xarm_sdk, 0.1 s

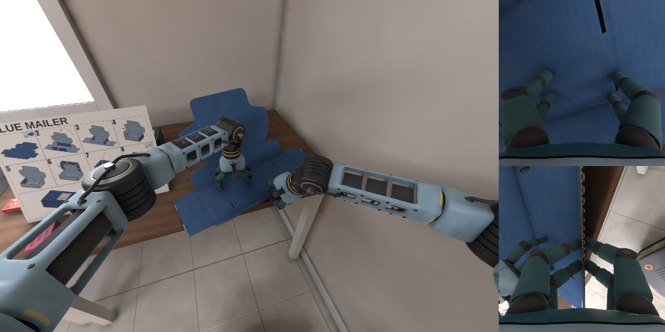R 533 -50 830, 43 32 -85, -68 -50 -53, 0, tips 19 -6 126, 19 7 127, -19 8 127, -19 -5 126. L 602 96 798, -1 1 -100, -26 97 1, 80, tips 18 48 131, 19 -48 131, -19 -50 131, -19 48 131. Base. Head 4 42. Camera 136 5 1310, 74 5 -67, 7 -100 0
right.set_servo_cartesian([532.5, -49.9, 830.0, -147.9, 0.0, -53.7])
right.set_gripper_position(0)
right.move_thumb(18.6, -6.3, 125.8)
right.move_index(18.6, 7.5, 126.8)
right.move_middle(-18.6, 7.9, 127.4)
right.move_ring(-18.6, -5.4, 125.9)
left.set_servo_cartesian([602.5, 95.8, 798.4, 179.6, -0.2, -165.1])
left.set_gripper_position(611)
left.move_thumb(18.2, 48.1, 131.0)
left.move_index(18.6, -48.3, 130.9)
left.move_middle(-18.6, -49.7, 131.1)
left.move_ring(-18.6, 47.8, 131.1)
base.move(0.0, 0.0, 0.0)
head.move(4.0, 42.2)

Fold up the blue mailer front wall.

right.set_servo_cartesian([531.5, -48.4, 827.9, -148.0, 0.0, -53.8])
right.move_thumb(18.6, -0.7, 123.6)
right.move_index(18.6, -10.7, 116.1)
right.move_middle(-18.6, -9.6, 117.0)
right.move_ring(-18.6, 11.2, 115.3)
left.set_servo_cartesian([602.7, 95.6, 813.1, 178.7, -0.3, -165.4])
left.set_gripper_position(615)
left.move_thumb(18.1, 48.1, 131.1)
left.move_index(18.6, -48.2, 131.5)
left.move_middle(-18.6, -51.3, 131.4)
left.move_ring(-18.6, 48.3, 131.4)
